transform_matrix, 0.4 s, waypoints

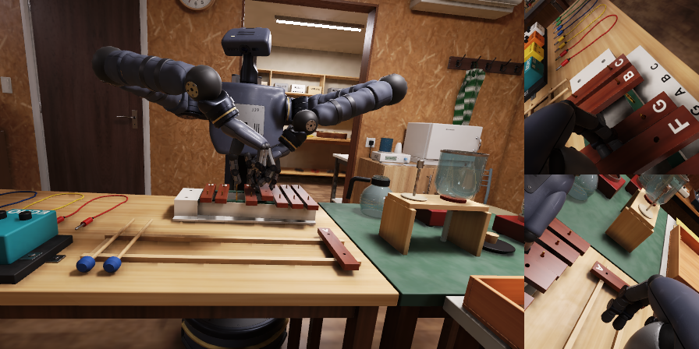R 536 -19 156, 0 0 -100, 3 100 0, 36, tips 15 21 125, 24 72 126, 6 73 126, -10 40 66, -21 39 59. L 358 43 95, -1 0 -100, 3 100 0, 26, tips 15 -26 124, 23 -67 126, 6 -67 125, -10 -42 56, -22 -42 51. Camera 1097 -71 287, -97 14 -21, 13 99 7
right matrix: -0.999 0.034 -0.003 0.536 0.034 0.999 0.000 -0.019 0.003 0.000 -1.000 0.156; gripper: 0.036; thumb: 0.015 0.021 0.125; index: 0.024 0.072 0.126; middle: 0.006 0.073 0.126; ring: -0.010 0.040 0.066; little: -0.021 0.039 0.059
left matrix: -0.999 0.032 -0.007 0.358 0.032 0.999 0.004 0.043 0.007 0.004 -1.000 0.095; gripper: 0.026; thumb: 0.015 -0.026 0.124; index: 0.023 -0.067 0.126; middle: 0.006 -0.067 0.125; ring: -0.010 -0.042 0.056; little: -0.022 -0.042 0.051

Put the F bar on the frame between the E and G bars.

right matrix: -0.999 0.034 0.005 0.569 0.034 0.999 -0.001 0.100 -0.005 -0.001 -1.000 0.139; little: -0.022 0.039 0.059
left matrix: -0.999 0.032 -0.006 0.359 0.032 0.999 0.004 0.043 0.007 0.004 -1.000 0.088; gripper: 0.012; thumb: 0.017 -0.042 0.120; index: 0.023 -0.059 0.124; middle: 0.006 -0.060 0.123
